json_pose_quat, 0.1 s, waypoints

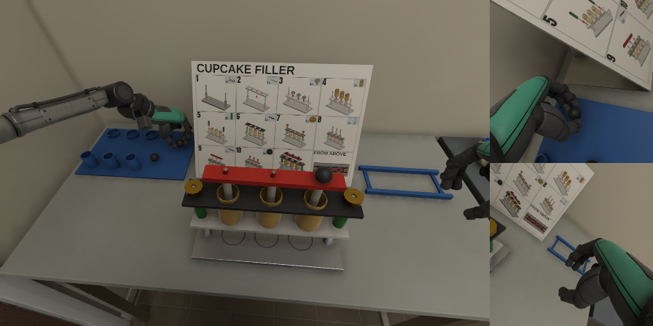R 386 -273 1007, -1 0 -100, 99 13 -1, 38, tips 15 20 124, 24 73 125, 7 73 125, -10 40 66, -21 39 60. L 596 314 838, 0 1 -100, -75 66 0, 17, tips 15 -30 124, 24 -62 125, 6 -61 125, -10 -40 61, -21 -40 54. Base. Head 11 43. Camera 124 16 1322, 65 14 -75, 19 -98 -2
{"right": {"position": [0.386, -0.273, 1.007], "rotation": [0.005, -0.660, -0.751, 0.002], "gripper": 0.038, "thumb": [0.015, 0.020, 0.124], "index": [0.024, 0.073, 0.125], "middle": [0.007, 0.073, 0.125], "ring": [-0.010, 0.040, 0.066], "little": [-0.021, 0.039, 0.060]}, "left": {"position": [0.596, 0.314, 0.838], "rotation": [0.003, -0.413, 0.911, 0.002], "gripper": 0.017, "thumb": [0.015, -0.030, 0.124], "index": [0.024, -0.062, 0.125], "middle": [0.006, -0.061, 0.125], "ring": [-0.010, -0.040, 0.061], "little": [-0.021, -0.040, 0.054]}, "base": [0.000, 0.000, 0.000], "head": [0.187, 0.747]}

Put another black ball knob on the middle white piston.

{"right": {"position": [0.386, -0.273, 1.008], "ring": [-0.010, 0.041, 0.065]}, "left": {"position": [0.596, 0.314, 0.865], "gripper": 0.003, "thumb": [0.017, -0.047, 0.118], "index": [0.023, -0.052, 0.122], "middle": [0.005, -0.053, 0.122], "ring": [-0.010, -0.040, 0.058], "little": [-0.020, -0.040, 0.055]}}
